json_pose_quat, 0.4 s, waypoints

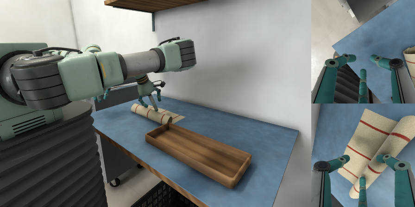R 572 -152 68, 40 -12 -91, -87 25 -42, 73, tips 0 -45 147, 39 22 146, -39 21 147. L 455 121 100, 0 0 -100, 96 -28 0, 40, tips 0 28 146, 24 -14 146, -24 -14 146. Base. Camera -137 -584 368, 81 48 -33, 50 -86 -3
{"right": {"position": [0.572, -0.152, 0.068], "rotation": [0.128, -0.586, 0.781, -0.173], "gripper": 0.073, "thumb": [0.000, -0.045, 0.147], "index": [0.039, 0.022, 0.146], "middle": [-0.039, 0.021, 0.147]}, "left": {"position": [0.455, 0.121, 0.100], "rotation": [0.001, -0.800, -0.600, -0.001], "gripper": 0.040, "thumb": [0.000, 0.028, 0.146], "index": [0.024, -0.014, 0.146], "middle": [-0.024, -0.014, 0.146]}, "base": [0.000, 0.000, 0.000]}

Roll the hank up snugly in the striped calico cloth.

{"right": {"position": [0.563, -0.149, 0.084], "rotation": [0.129, -0.586, 0.780, -0.174], "gripper": 0.074, "index": [0.039, 0.023, 0.146], "middle": [-0.039, 0.023, 0.147]}, "left": {"position": [0.455, 0.120, 0.100], "middle": [-0.025, -0.014, 0.147]}}
